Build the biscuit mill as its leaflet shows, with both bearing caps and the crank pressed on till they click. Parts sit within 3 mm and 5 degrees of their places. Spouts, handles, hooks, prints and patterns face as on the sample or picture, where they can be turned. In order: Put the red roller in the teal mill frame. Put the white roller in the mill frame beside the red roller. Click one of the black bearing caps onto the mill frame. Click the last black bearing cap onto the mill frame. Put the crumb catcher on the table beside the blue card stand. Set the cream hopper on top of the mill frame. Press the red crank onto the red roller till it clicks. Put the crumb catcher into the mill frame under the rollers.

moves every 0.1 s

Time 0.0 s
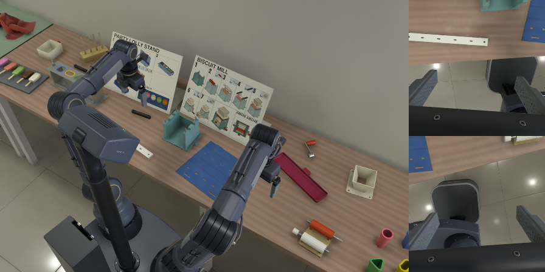C549 R541777439500600500574500433110e504726370 L427783549500600500574500433110e389727481

R499499499 L499499499
B503496497
B510487488
B518474477
R505502498 L505499498 B526462467
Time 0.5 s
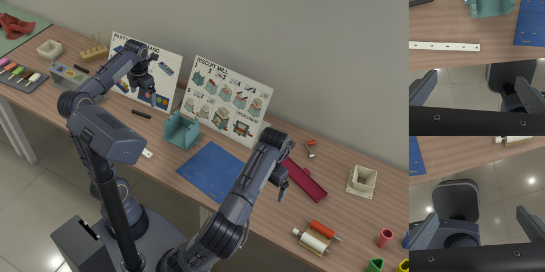C549 R549777434500600500571500430110e509726367 L441783548500600500571500430110e398727482

B531454461
B533451458
B530455461
B526462467
B520472475
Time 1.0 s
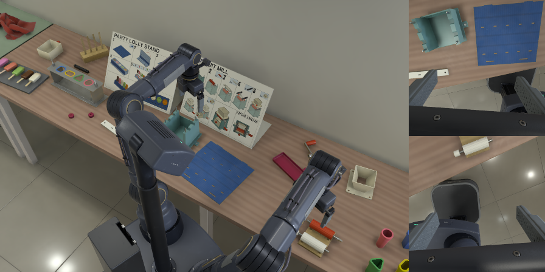C549 R577777414500600500562500421110e529726353 L484782542500600500562500422110e435727481

B510485487
hold
hold
hold
hold
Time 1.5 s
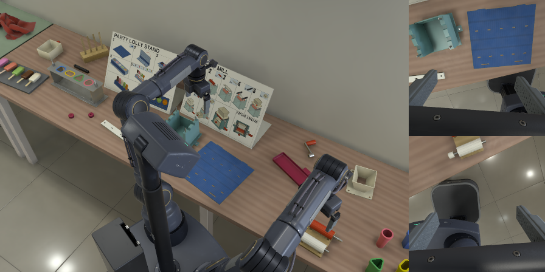C549 R581777410500600500560500420110e532726350 L491782540500600500560500420110e440727480

hold
hold
hold
L508504492500503499460
L520509484500506498460
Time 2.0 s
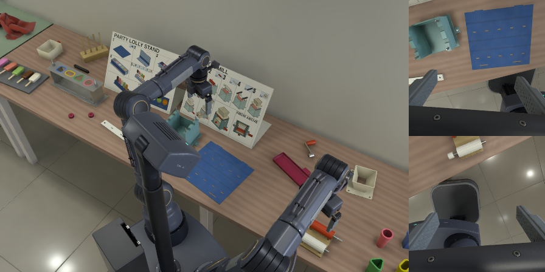C549 R581777410500600500560500420110e533726350 L492783539500600500559500419110e441727480

L532514475500509497460
L538517470500512496500
L542519466500513495460
L544519466500513495471
L544519466500513495500
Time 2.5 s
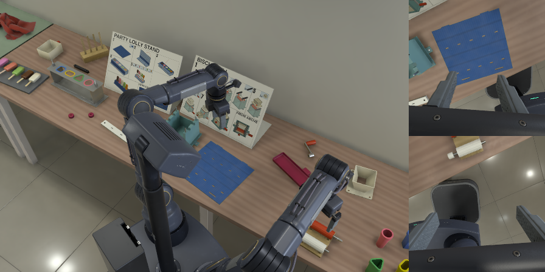C549 R582777410500600500560500420110e533726350 L514793523507600499540496408055e443727481

L544520466499514495500
L544520465499514495500
L543519466500513495500
L544520465500513495500
L543520465500514495500
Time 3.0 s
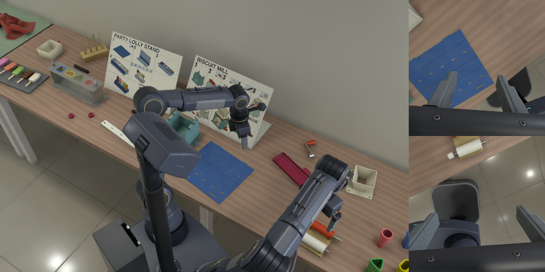C549 R582777410500600500560500420110e533726350 L535803507514599496519493402055e454728485

L544520466499514495500
L543519467499513496500
L543519466499513496500
L544520465498513495500
L543519466498513495500
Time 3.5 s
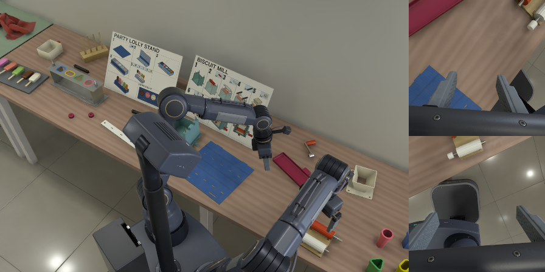C549 R582777410500600500560500420110e532726350 L560814487520597489492490401055e472732489

L543520465497514496500
L543519465497514496500
L543519465497513496500
L543519465498513496500
L543520465498513495500
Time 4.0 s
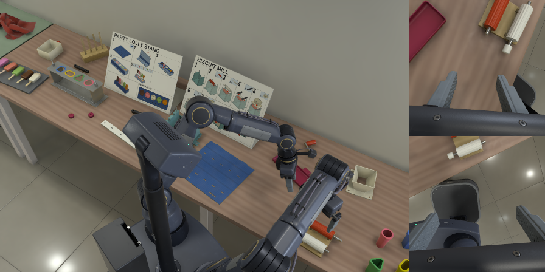C549 R582777410500600500560500420110e532726350 L583825469522595480467487406055e494742489

L542520465497513495500
L541520466497513496500
L542522466497514496500
L540525467497513496500
L533532473497511496500
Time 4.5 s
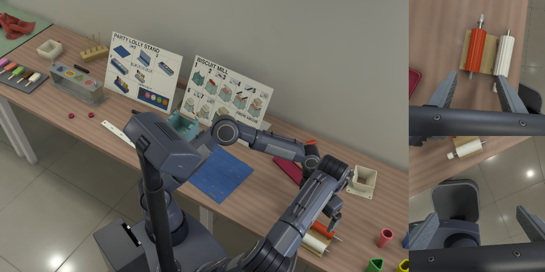C549 R582777410500600500560500420110e532726350 L602835454522593470447485416055e515759484

L524537480498509497500
L512535490499506498500
L503526497
L499514501500501499500
hold
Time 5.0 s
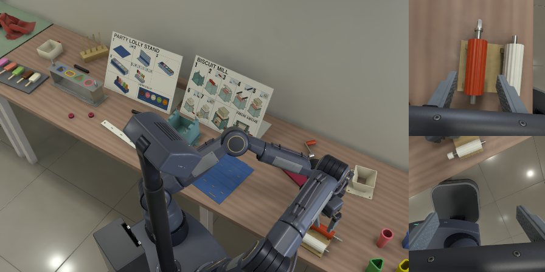C549 R582777410500600500560500420110e532726350 L609851448521592466439485422055e523771482

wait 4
L498498500
hold
hold
hold
L501508497500500499500
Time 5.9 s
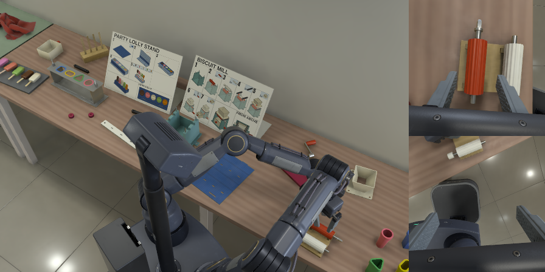C549 R582777410500600500560500420110e532726350 L609850448521592466439485422055e523771482

L503517494500499499500
L504521493
L504519494
L503516495501500499500
L502514495
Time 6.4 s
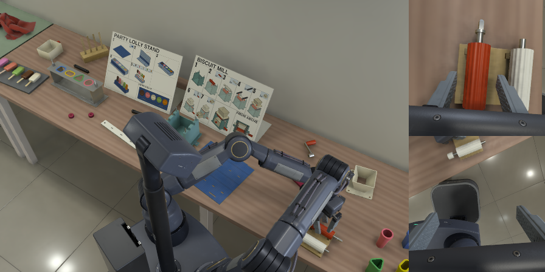C549 R582777410500600500560500420110e532726350 L611860445522592467440486422055e526777480

L501508496
hold
L499499500
L499499500500500500460
L499499500500500500460
L499499500500500500460
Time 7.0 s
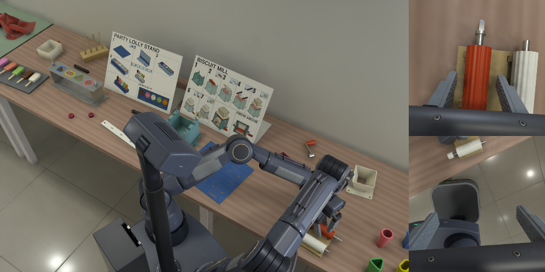C549 R582777410500600500560500420110e532726350 L612862444522592467440487421055e527778479

L499499500500500500460
L499499501500500500463
hold
L498499500
hold
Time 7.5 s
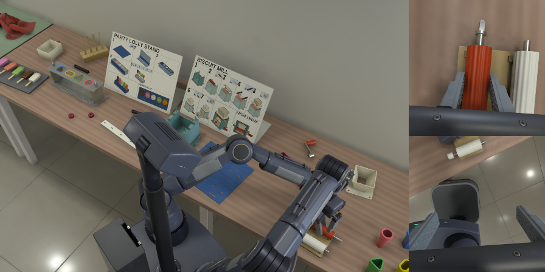C549 R582777410500600500560500420110e532726350 L612862444522592467440487421033e527778479

hold
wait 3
L499487500
L499472500
L500456500
R499500502500501500460 L499447501
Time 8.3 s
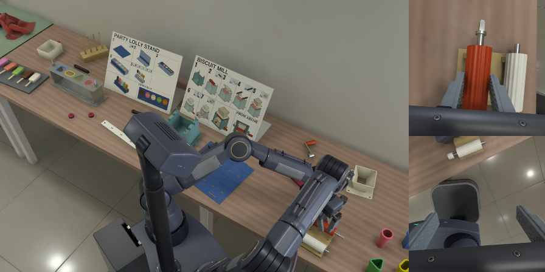C549 R582777410500600500560500420110e532726350 L612853444522592467440487421033e526773478

R500502508500504500460 L497442503
R501506517499507499460 L493442505
R502510527498512499500 L482451514500500499500
R503513534498516499500 L471461525500499499500
R503514538498518499500 L461476534
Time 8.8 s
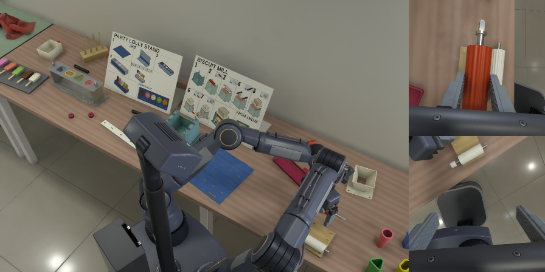C549 R583781420500600498546498411109e540727356 L606827450524592468440488421033e516758482

R504515540498518498460 L455488537501499500500
R504516539498518498460 L453497538
R504517537498519499464 L454499538e459483528
R503522531498519499500 L454499538500500500500e458486526
R502528524498518500500 L455499537501499500500e459487521
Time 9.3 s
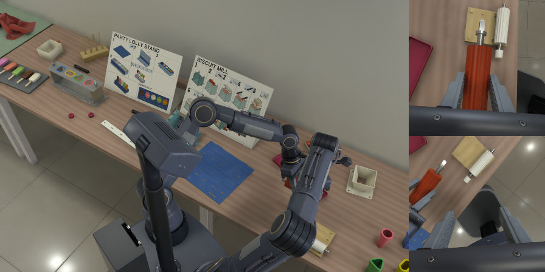C549 R586790439500600493514493401056e552731372 L583824469525592469441489420033e494747496

R501535515498518500500 L454500537501499500500e459488516
R500541510498519500500 L454499538
R499546505499518500500 L455500538500500500500
R499549502499518500500 L455499537501499500500
R499550499498518500500 L455500536
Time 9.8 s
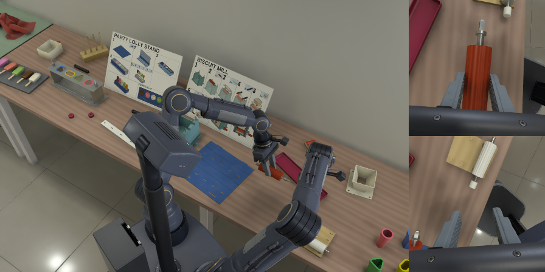C549 R587812444497599490482489402044e558735381 L560824489526592470442490419033e472741502

R499551498498519501500 L454499537501499500500
R499550499498518501500 L455500537
R499550499498518500500 L456499537501500500500
R498549499498518500500e516517518 L456499538
R498546499498516500500 L455499537501499500500
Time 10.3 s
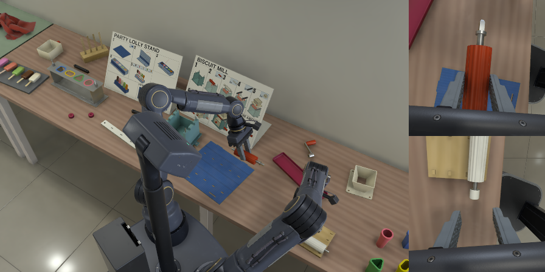C549 R586837444493599487454485412044e565741389 L539824507526592472443491419033e454737501

R499537499499513500500 L455500537
R500525499499509500500 L455499537501499499500
R500512499500505500500 L455499537
L454499537
R499499499 L455500536501499500500
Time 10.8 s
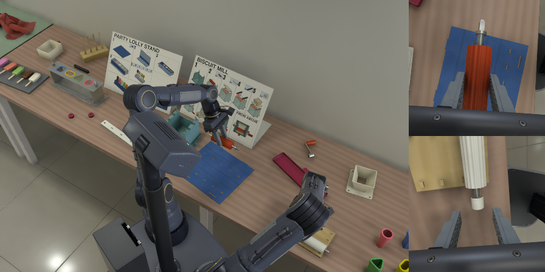C549 R586851444490599486439483422044e568746394 L516824526528592473444493418033e443736499

L455500537
L455499537
L455499538
L455499537501499500500
L455500536
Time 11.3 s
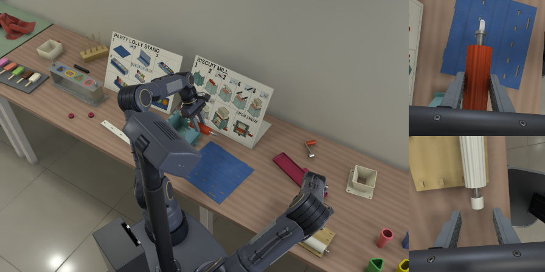C549 R586851444490599487440483422044e568746394 L491825548529592474445494417033e439738501

L454501537501499500500
L456503536
L460509533501499499500
L464516529
L479522516
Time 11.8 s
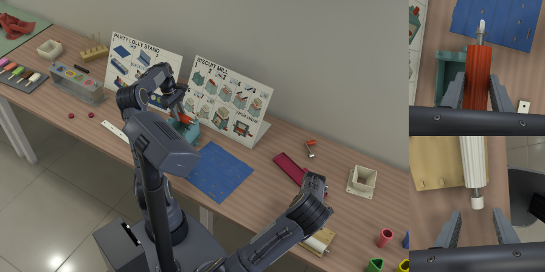C549 R586851444490599487440483422044e568746394 L470829566530592476446495416033e435746509

L492523506
L500515499
hold
hold
hold
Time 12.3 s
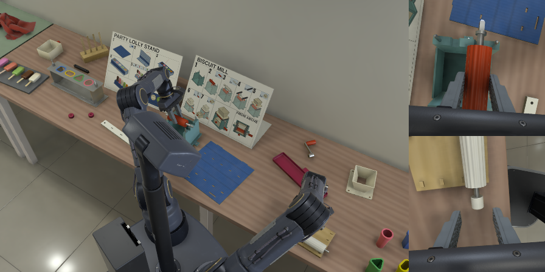C549 R586851444490599487440483422044e568746394 L468835568530592476446496416033e434749512

hold
hold
R500499498 L501498498
L502498497
hold
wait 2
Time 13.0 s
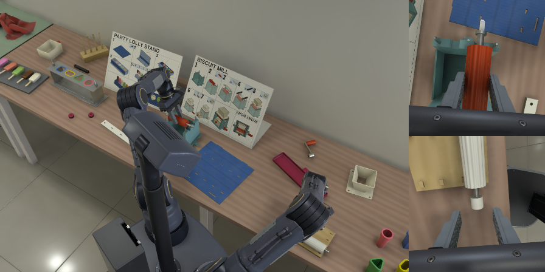C549 R586851444490599487440483422044e568746394 L468835568530592476446496416033e434749512

R499509496
R498518494
R498523494
R498521496
R498518496
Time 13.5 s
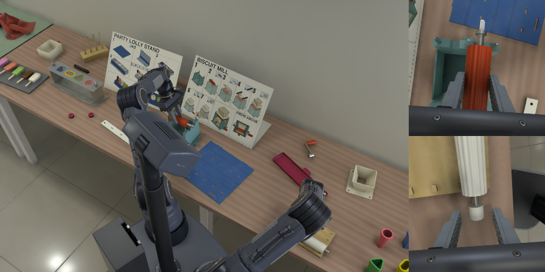C549 R585860442490599486440483422044e570749396 L468835568530592476446496416033e434749512

R498516496
R499510498
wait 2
R500499499500500500460
R500499499500500500460
R500499499500500500460
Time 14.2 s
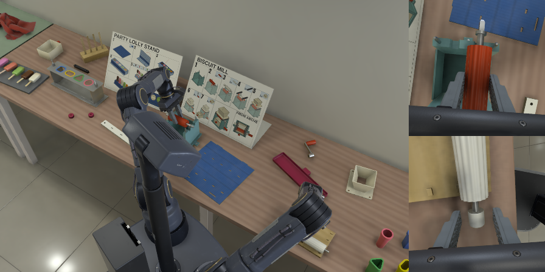C549 R585863442490599486440483422044e571750397 L468835568530592476446496416033e434749512

hold
R500500499501500500462
hold
hold
hold
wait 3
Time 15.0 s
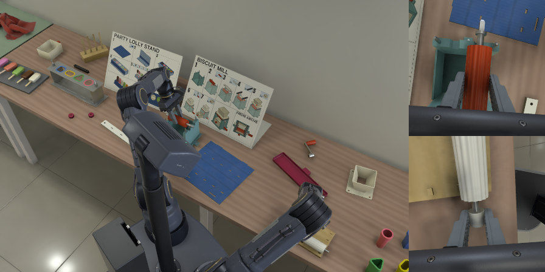C549 R585863442490599487439483422020e571750397 L468835568530592476446496416033e434749512

L499503499
L499507499501500501500
L499509499
L499508499
L499509498
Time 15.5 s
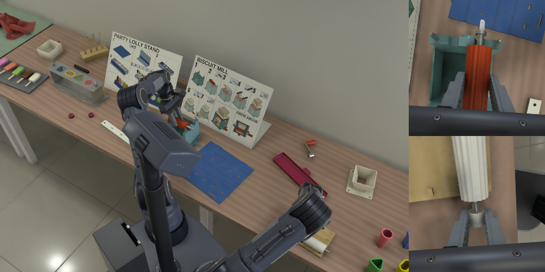C549 R585863442490599487439483422020e571750397 L468839568529593477446496416033e434750513

L499509498
L500508499
L500508499
hold
hold
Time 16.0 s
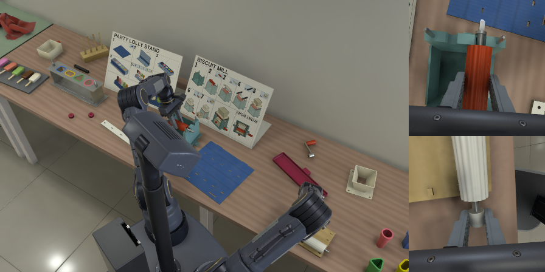C549 R585863442490599487439483422020e571750397 L468843568529593476446496416033e434752514

hold
L500500499500499499500
L500500499500499499513
hold
hold
hold
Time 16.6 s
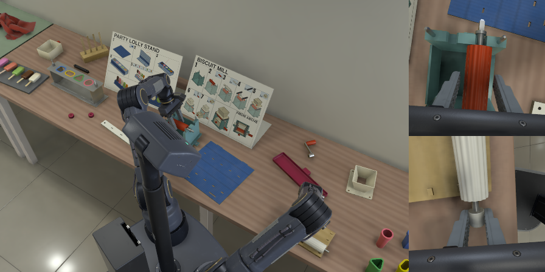C549 R585863442490599487439483422020e571750397 L468844568530593477447496415046e434752514

hold
hold
R499498498 L499497499
R499488498 L497489501
R501475499 L494478504
R507460502501499499500 L492465509502500503500
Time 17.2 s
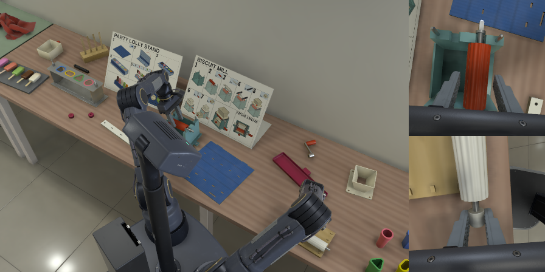C549 R585859442490599487440484422020e570748395 L467840569530592477447496416046e434751513

R513451504502498498500e491485483 L492457512504500506500
R519448506503497497500 L497453514507501509500
R522449506504497497500 L500456515509501511500
R523449508504496497500 L502463513508501510500
R521453507504496497500 L501475508506500507500
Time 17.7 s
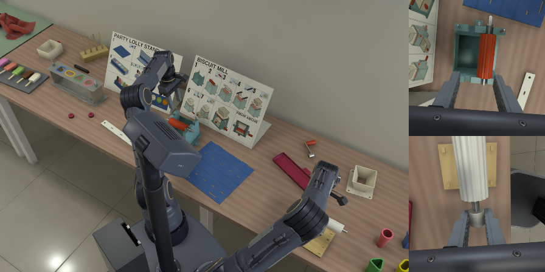C549 R595831446495600493444491418020e565741387 L465817577515598488446498416046e438745509

R517462506504497497500 L500487504503500504500
R513472503503498498500
R507486501
hold
hold
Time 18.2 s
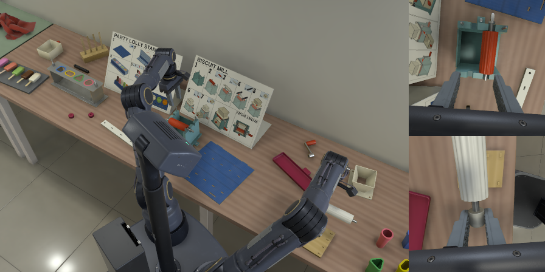C549 R600821447497600497446495416020e563739385 L465815578512599490446498416046e439744508

hold
R499499498500500499500
hold
B500501500
B498505500
B497512500
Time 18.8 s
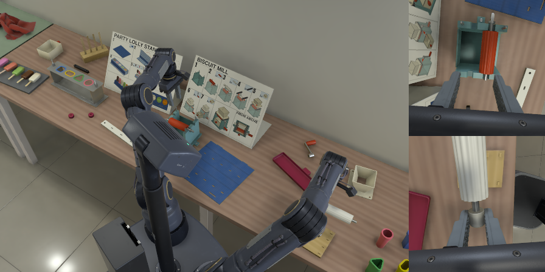C549 R600821448497600497446496416020e562739385 L465815578512599490446498416046e439744509

B495519500
B493525500
B491531500
B489537499
R499499500 B488543499
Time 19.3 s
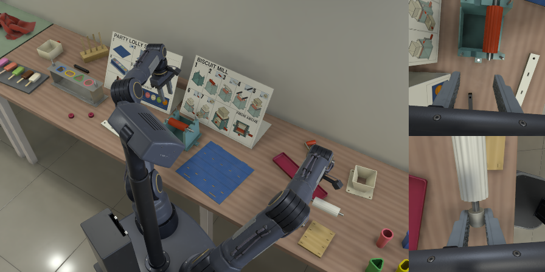C549 R588821456497600497445496416020e551739394 L454815587512599490446498416046e427744517

B486547500
B485553500
B483557500
B482561499
B482563500
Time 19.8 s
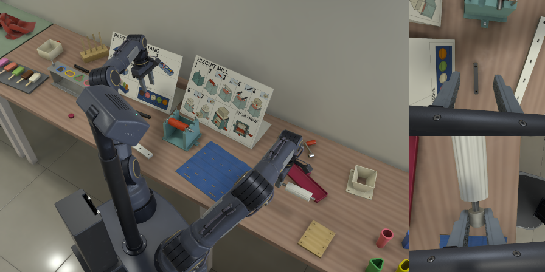C549 R565821473497600497445496416020e528739411 L431815604512599490446498416046e405744534

B481567500
B480571500
B479572499
B479573499
B479574499
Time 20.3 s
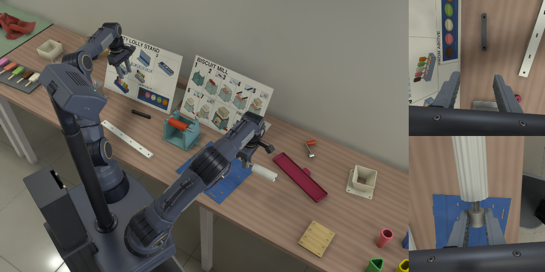C549 R535821496497600497445496416020e498739433 L401815627512599490446498416046e375744557

B479575500
B479574500
B479572500
B479570499
B479571499
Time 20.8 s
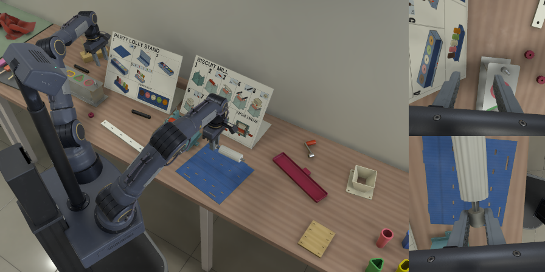C549 R504822519497600497445496417020e467739457 L370815650512599490446498416046e344744581

B480568499
B482563500
B483561500
B484557500
B485552500
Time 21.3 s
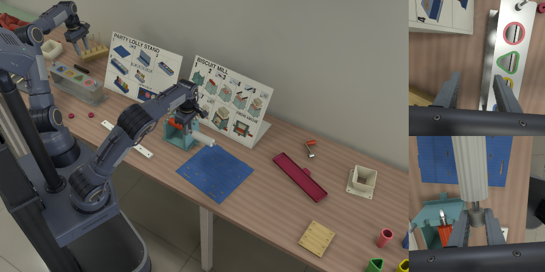C549 R477821540497600497445496417020e440739477 L343815671512599490446498416046e317744602

B487546500
B488541499
B490535499
B491530500
B493524501
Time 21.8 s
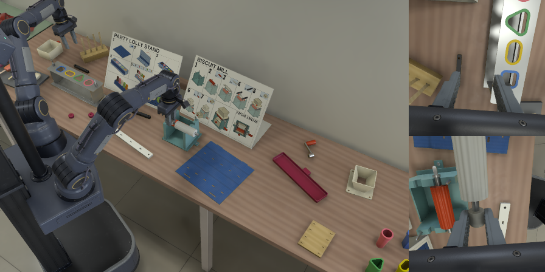C549 R460821552497600497445496417020e423739490 L327815684512599490446498416046e300744614

B495518500
B497511500
hold
hold
hold
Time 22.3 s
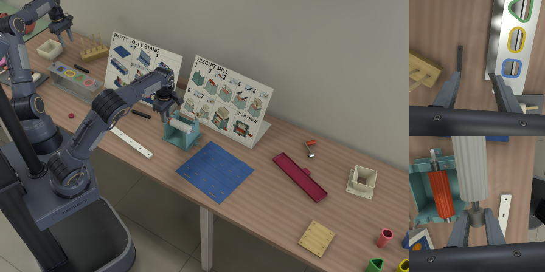C549 R456821556497600497445496417020e419739493 L322815687512599490446498416046e296744618

hold
hold
hold
hold
R500500509 L501509502501500501489
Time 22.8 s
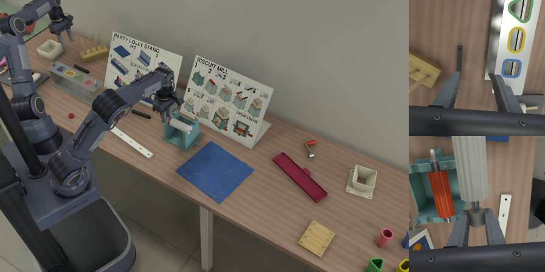C549 R456821556497600497445496417020e419739493 L322815687512599490446498416046e296744618

R500500521 L501521506502500502500
R500501536 L502535512503500504500
R500502544500499499500 L503542515504500504500
R500503550 L504548516504500505500
R500505549 L503550516504500505500
